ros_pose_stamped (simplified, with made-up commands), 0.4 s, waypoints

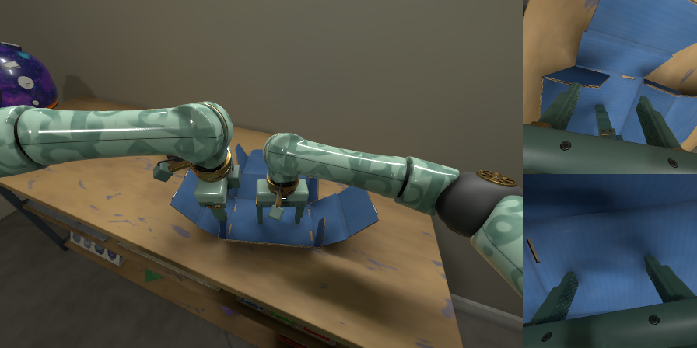R 551 -45 15, 5 0 -100, -2 100 0, 84. L 533 82 104, 26 -2 -97, 96 -5 26, 70. Base. Head 0 40. Camera 206 0 454, 77 0 -64, 0 -100 0
right_pose: {position: {x: 0.5515, y: -0.0451, z: 0.0152}, orientation: {x: -0.010, y: 1.000, z: 0.000, w: 0.025}}
right_gripper: {position: 0.0842}
left_pose: {position: {x: 0.5326, y: 0.0820, z: 0.1042}, orientation: {x: 0.718, y: 0.684, z: 0.087, w: 0.098}}
left_gripper: {position: 0.0704}
base: {forward: 0.0000, left: 0.0000, turn_left: 0.000}
head: {pan: 0.001, tilt: 0.700}

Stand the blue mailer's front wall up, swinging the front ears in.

right_pose: {position: {x: 0.5507, y: -0.0453, z: 0.0067}, orientation: {x: -0.012, y: 1.000, z: 0.000, w: 0.021}}
right_gripper: {position: 0.0843}
left_pose: {position: {x: 0.5574, y: 0.0814, z: 0.0883}, orientation: {x: 0.716, y: 0.684, z: 0.091, w: 0.105}}
base: {forward: -0.0001, left: 0.0000, turn_left: 0.000}
head: {pan: -0.002, tilt: 0.700}
